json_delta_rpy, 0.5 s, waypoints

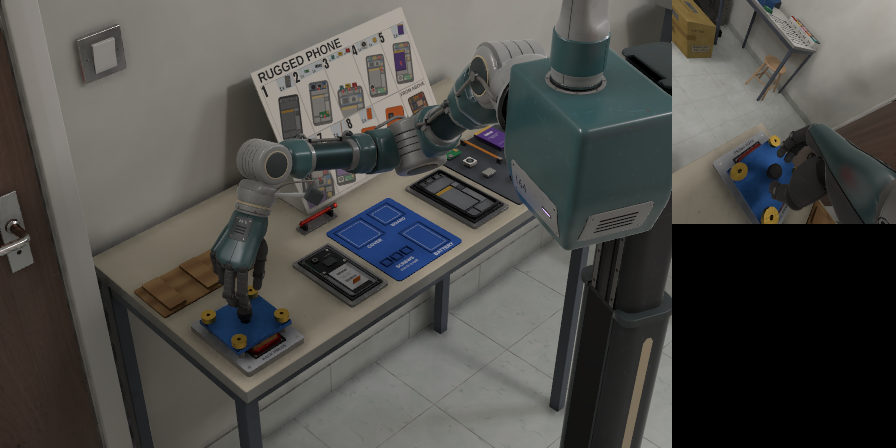R 478 -239 96, -1 -1 -100, 71 70 -1, 34, tips 15 22 124, 24 71 125, 7 71 126, -10 41 66, -22 39 59. Base. Camera 743 1048 1205, -25 -76 -60, -94 33 -2

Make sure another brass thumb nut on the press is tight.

{"arm": {"position": {"x": 40.3, "y": -12.8, "z": -0.9}, "rotation": {"roll": 0.5, "pitch": 0.2, "yaw": 38.2}, "thumb": {"thumb_x": 0.1, "thumb_y": 0.2, "thumb_z": 0.1}, "index": {"index_x": -0.1, "index_y": 0.4, "index_z": 0.1}, "middle": {"middle_x": 0.0, "middle_y": 0.1, "middle_z": 0.0}, "ring": {"ring_x": 0.0, "ring_y": -0.5, "ring_z": 0.0}, "little": {"little_x": 0.3, "little_y": 0.1, "little_z": -0.8}}, "base": {"forward": -0.1, "left": -0.1, "turn_left": 0.0}}
